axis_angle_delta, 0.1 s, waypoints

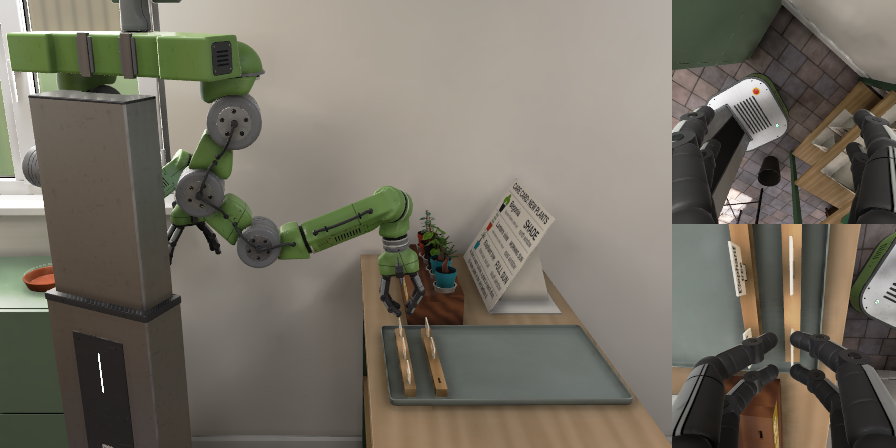R 280 -509 107, 6 -11 -99, -43 90 -13, 11, tips 18 -13 146, 18 14 147, -18 13 147, -18 -14 147. L 340 150 117, 0 0 -100, 87 -49 0, 126, tips 18 74 147, 18 -74 147, -18 -74 147, -18 74 147. Base. Camera -1125 -1023 797, 85 42 -31, 44 -90 -1

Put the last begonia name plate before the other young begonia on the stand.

right position: -6.4 -2.9 -1.0; rotation: 0.69 -0.25 -0.68 0.6; gripper: 1.0; thumb: 0.0 0.0 0.0; index: 0.0 -0.1 -0.1; middle: 0.0 -0.1 -0.1; ring: 0.0 0.0 0.0
left position: 0.0 0.0 0.0; rotation: 0.05 0.70 -0.71 0.5
base: 0.0 -0.1 0.0
